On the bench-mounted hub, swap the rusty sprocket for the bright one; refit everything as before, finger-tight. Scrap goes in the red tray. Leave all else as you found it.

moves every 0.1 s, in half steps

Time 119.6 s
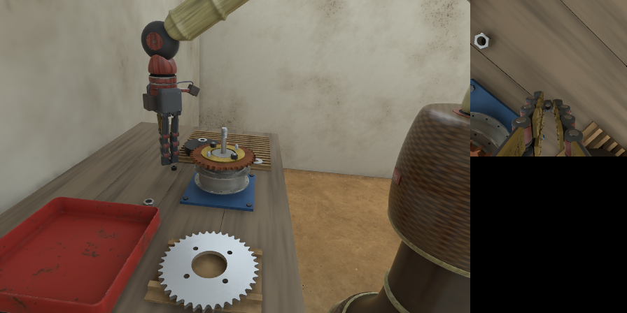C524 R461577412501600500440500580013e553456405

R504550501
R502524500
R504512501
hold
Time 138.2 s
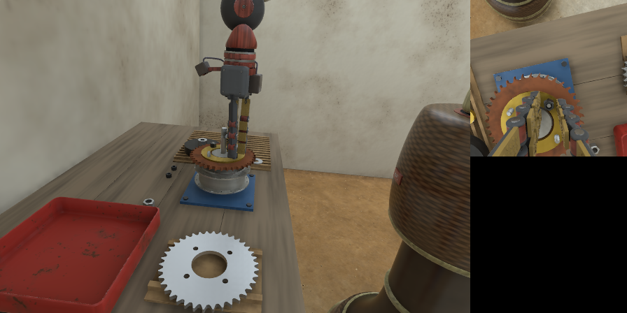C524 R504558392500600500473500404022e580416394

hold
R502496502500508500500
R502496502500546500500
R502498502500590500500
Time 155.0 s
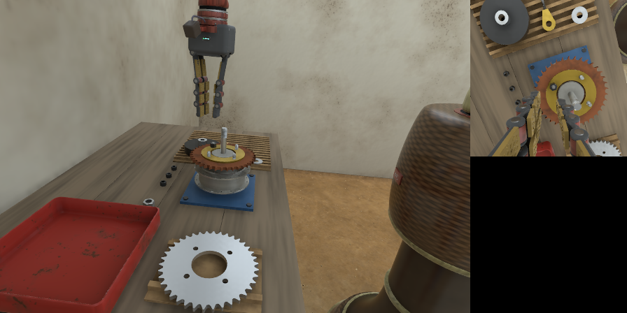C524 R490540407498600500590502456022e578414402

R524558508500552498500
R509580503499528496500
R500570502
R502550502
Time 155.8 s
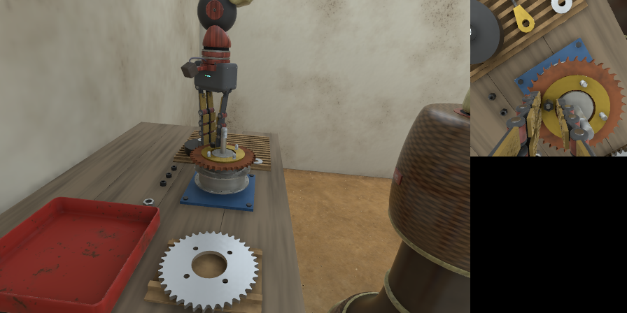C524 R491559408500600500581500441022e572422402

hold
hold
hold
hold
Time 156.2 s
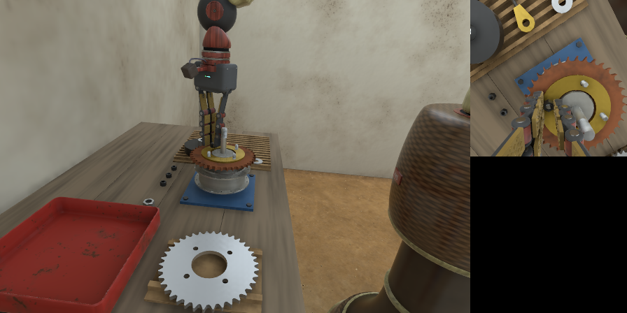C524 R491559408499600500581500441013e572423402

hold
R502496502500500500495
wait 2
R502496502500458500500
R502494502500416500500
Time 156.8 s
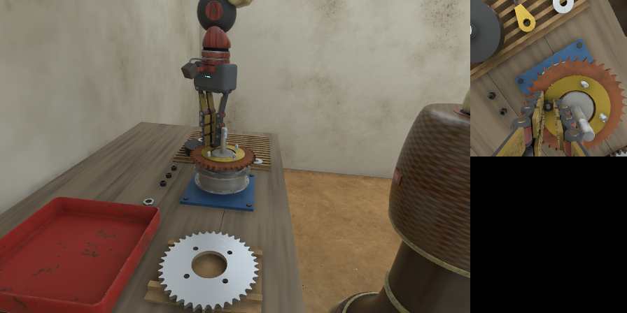C524 R491559408500600500586500449013e572423402

R502494502500392502500
R502494502500390502500
R502494502500390500500
R502494502500390500500
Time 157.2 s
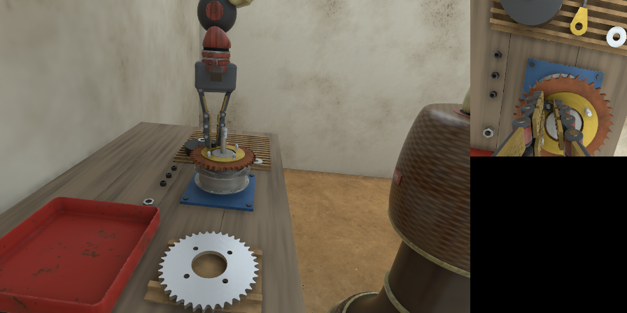C524 R491559408500600500598500522013e572423402

R502494502500390500500
R502494502500390500500
R502494502500390500500
R502494502498396500510
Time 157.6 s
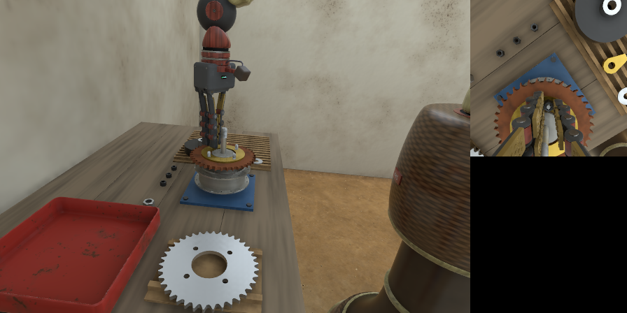C524 R491559408500600500555500584013e572423402

R502494502498432500509
R502494502500472500500
hold
hold
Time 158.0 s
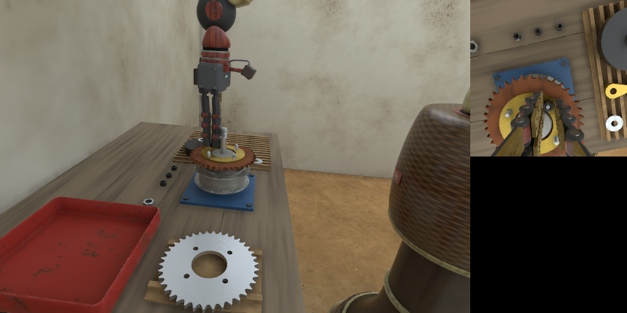C524 R491559408500600500527500596017e572423402

hold
R502496500500508500500
R504498499500548500500
R504498501500594500500
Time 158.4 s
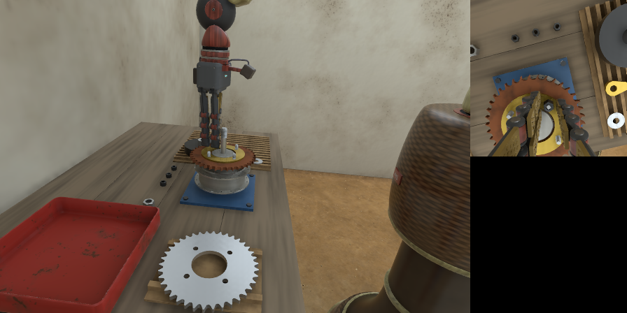C524 R491559408500600500538500592022e572423402

R504496501500620500500
R502496502500624500500
R502496502500626500500
R502496502500626500500
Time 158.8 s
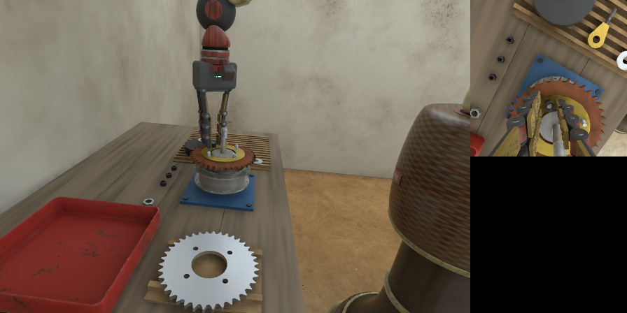C524 R491559408500600500595500532022e572423402

R504496501500626502500
R504496501500624502500
R504496501500624500500
R502496502500626500500
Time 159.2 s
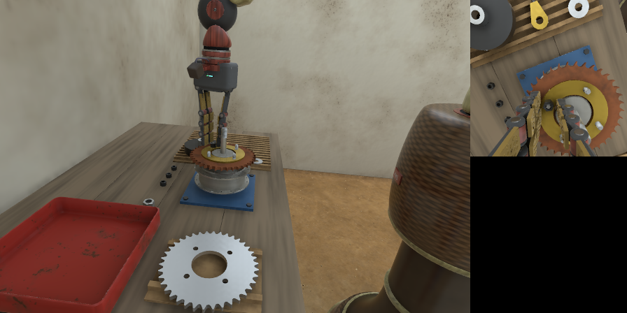C524 R491559408499600500586501448022e573422402

R502498500500626500500
R502498498500616500487
R504496499500576500500
R502496502500532500500
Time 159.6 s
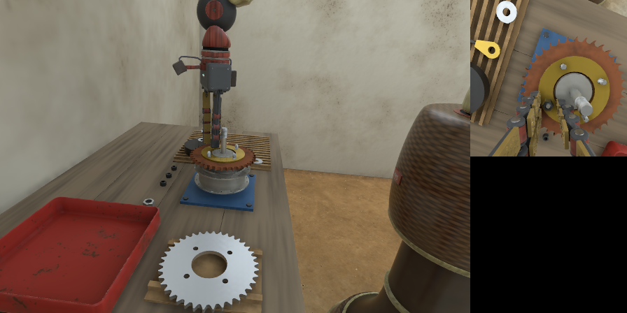C524 R491559407500600500527500404022e573423402

R502496502
hold
hold
hold
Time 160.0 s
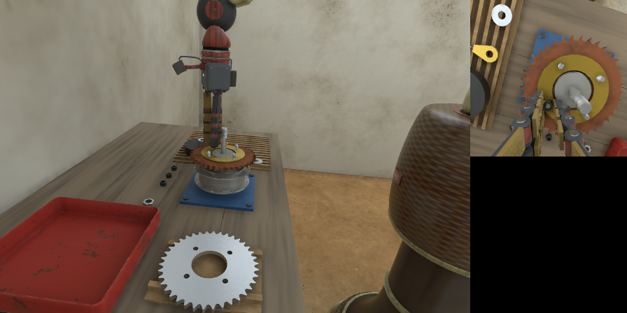C524 R491559407500600500524500403013e572423402

R502496502500500500496
R502496502500492500504
R504496501500452500500
R504496501500408502500
R504496501500380502500
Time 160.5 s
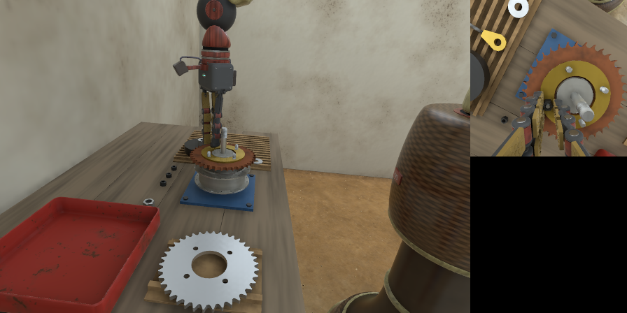C524 R491559407500600500553500415013e573422402

R505496503500376500500
R503496504500374500500
R503496504500374500500
R503496504500374500500
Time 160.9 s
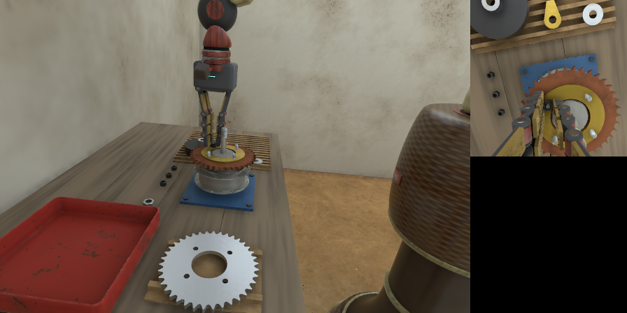C524 R491559408499600500599501486013e573422402

R503496504500376500500
R503496504500376500500
R503496504500376500500
R501496504500374500500
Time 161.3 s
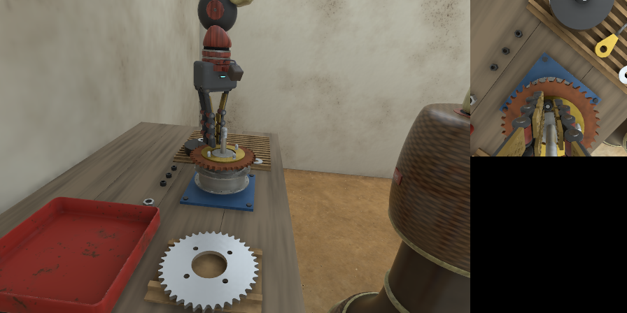C524 R491559408500600500575500567013e573422402

R501496504500382500510
R501496504500422500509
Re488502502
R502496502
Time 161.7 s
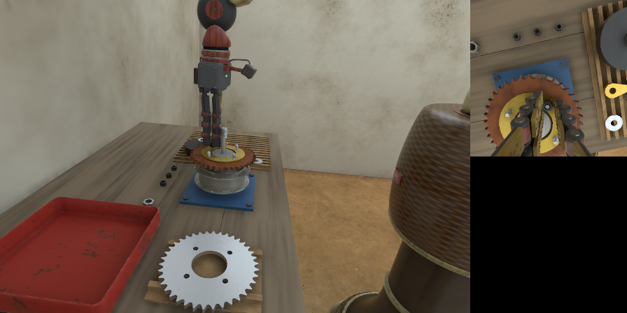C524 R491559408500600500527500596018e572422403

hold
hold
R502496500500508500500
R502496502500548500500
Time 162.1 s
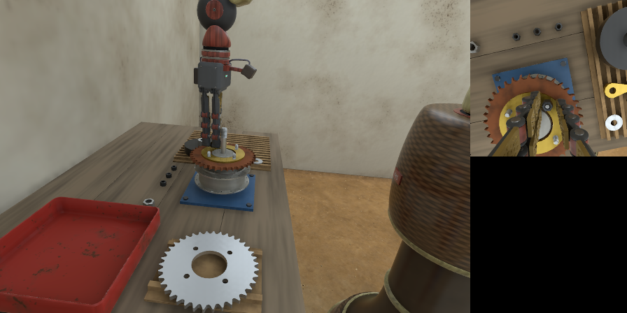C524 R491559408500600500529500596022e572422402

R502496502500592500500
R502496502500620500500
R504496501500624500500
R504496501500626500500
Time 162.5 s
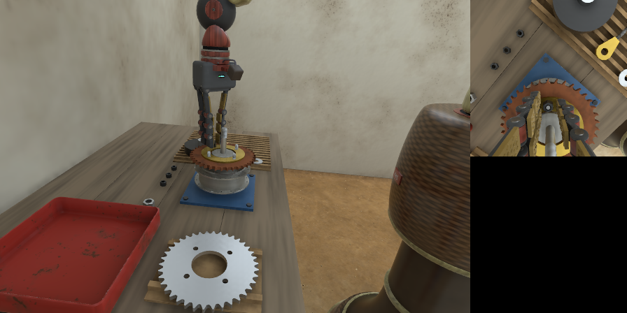C524 R491559408500600500585500552022e572422402

R504496501500626500500
R502496502500626502500
R502496502500624500500
R502496500500624500500
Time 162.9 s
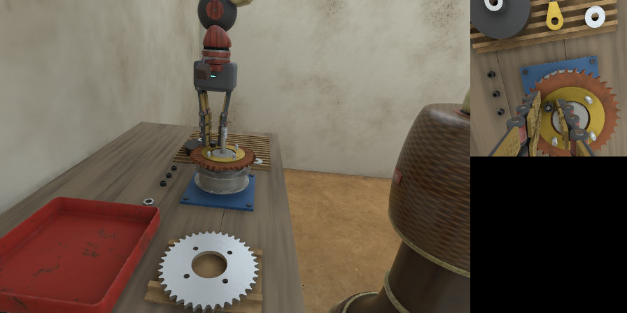C524 R491559408500600500595500468022e572422403

R500496500500626500500
R502496500500626500500
R502496500500616500487
R502496500500576500500
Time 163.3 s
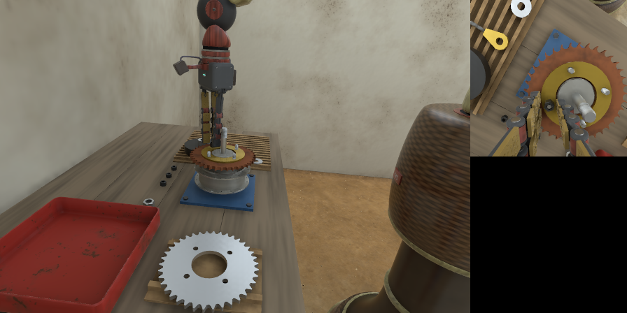C524 R491559408500600500538500407022e572422402

R502496500500532500500
hold
hold
hold
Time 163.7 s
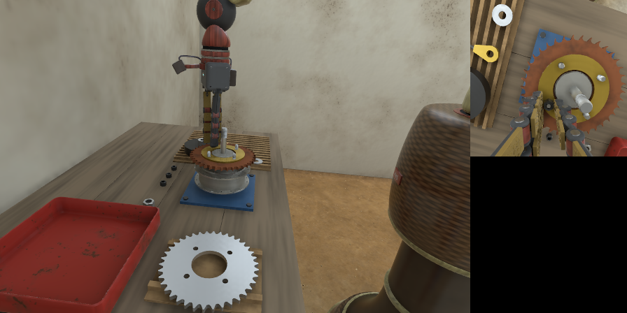C524 R491559408500600500524500403014e572422402

hold
hold
R504496501500492500495
R504496501500452502500
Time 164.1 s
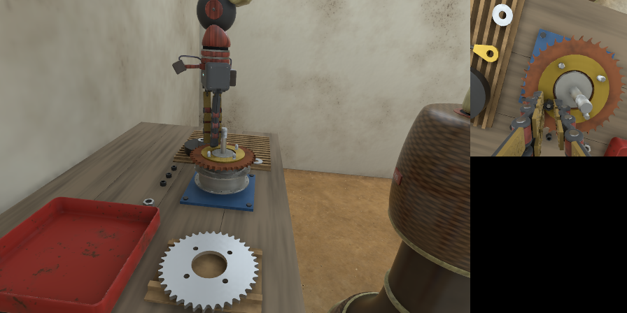C524 R491559408500600500526500403013e572422402

R504496501500406502500
R502496502500380500500
R503496504500376500500
R503496504500376500500
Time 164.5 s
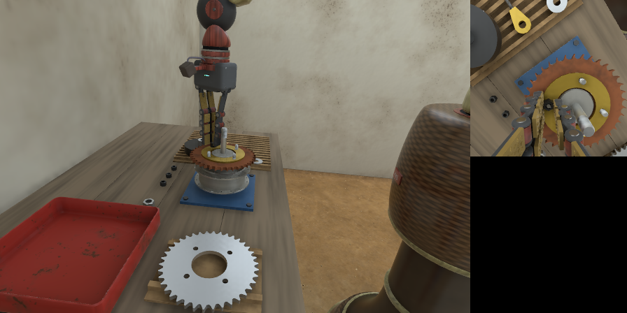C524 R491559408500600500584500446013e572422402

R503496504500376500500
R503496504500374500500
R502496502500374502500
R502496502500374502500
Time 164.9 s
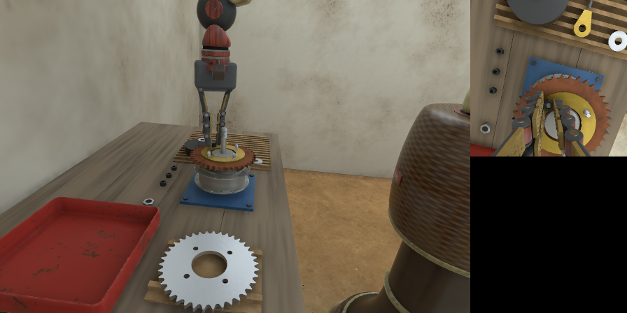C524 R491559408500600500596500529013e572422402

R502496502500376500500
R502496502500376500500
R502496502500382500510
R502496502500422500509
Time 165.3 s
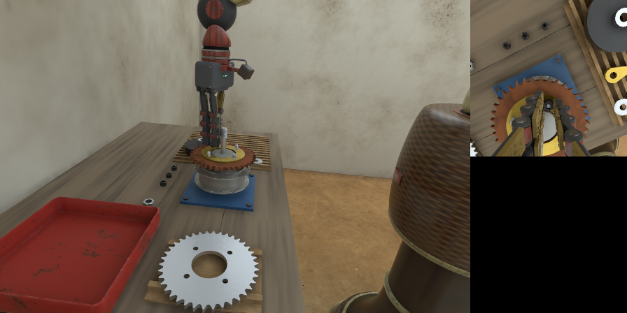C524 R491559408500600500541500591013e572422402

R502496502500468500500
hold
R502496502
hold
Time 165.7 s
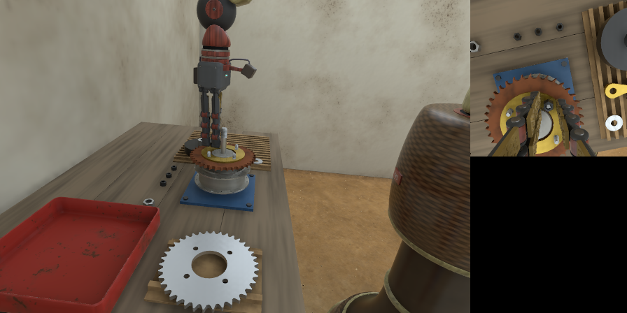C524 R491559408500600500527500596022e572422402

hold
hold
R502496502500548500500
R502496502500596500500
R502496502500624500500
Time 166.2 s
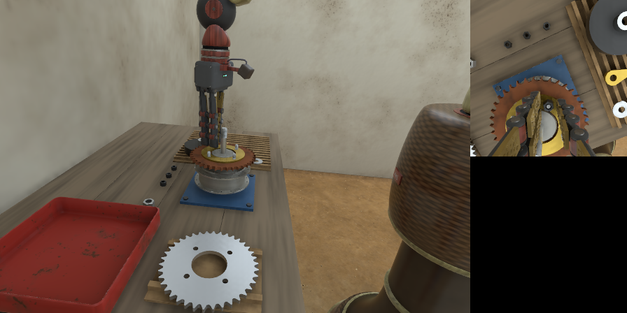C524 R491558408500600500556500583022e572422402

R504498501500626500500
R504496501500626500500
R502496502500624500500
R502496502500624500500
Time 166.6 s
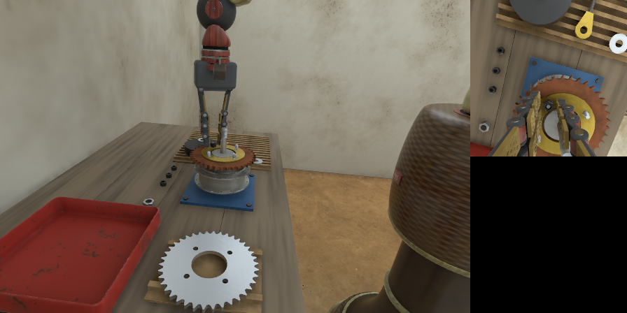C524 R491558408500600500599500511022e572422402

R502498502500626500500
R504496499500626500500
R502496500500626500500
R504496499500624500500
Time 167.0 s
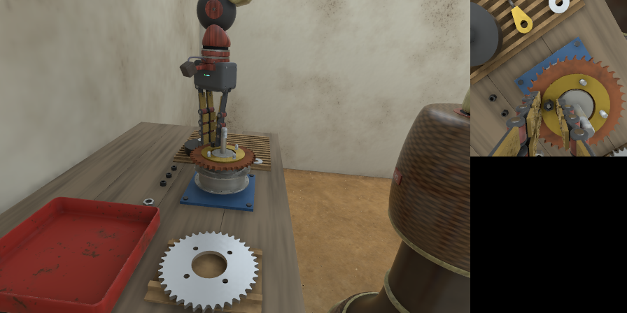C524 R491559408500600500572500431022e572422402

R504496499502616500487
R504496499502576500500
R502496500500532500500
hold
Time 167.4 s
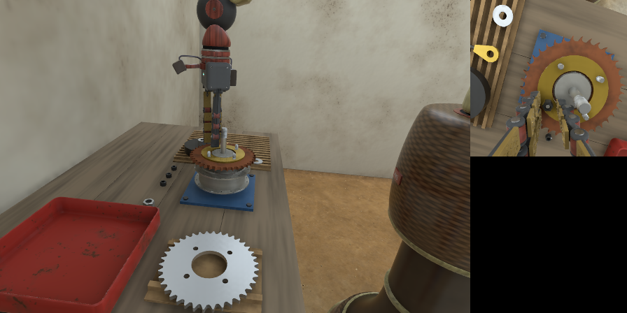C524 R491559407500600500525500403022e572422402

hold
hold
hold
hold
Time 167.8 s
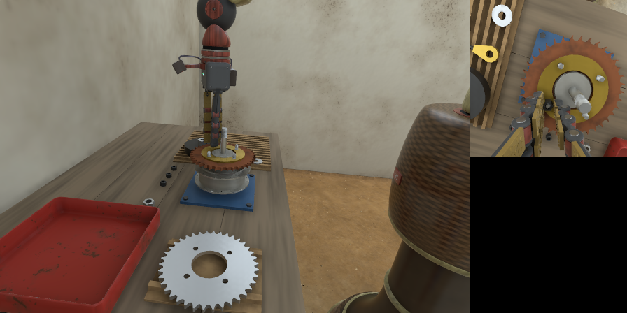C524 R491559408500600500524500403013e572422402

R502496502500492502496
R504496501500452502504
R504496501500408500500
R504496501500380500500
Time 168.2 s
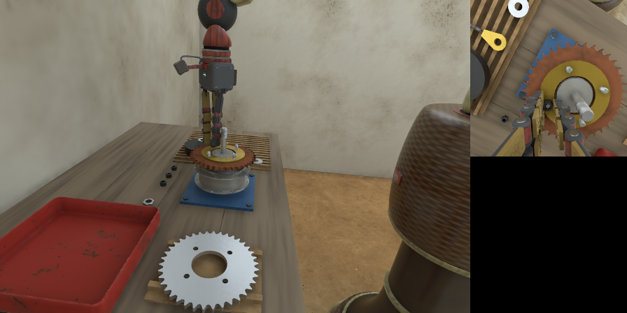C524 R491559408499600500553500415013e573422402

R505496503500376500500
R505496503500376500500
R505496503500376500500
R503496504500374500500
